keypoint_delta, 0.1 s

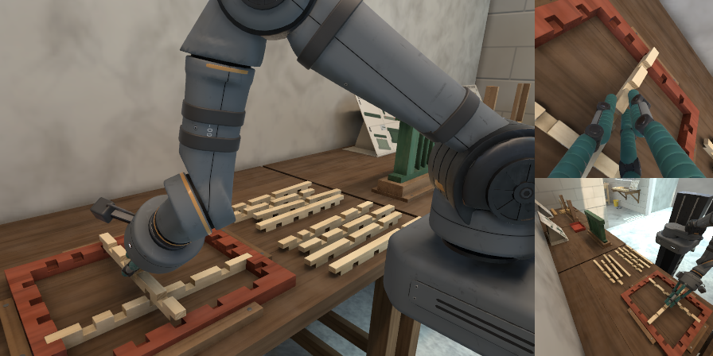R -228 341 562, -52 63 58, -41 -78 47, 21. Base. Camera 397, 0 31 95, 100 -1 0

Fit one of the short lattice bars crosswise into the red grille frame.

R500506500495490505505509494
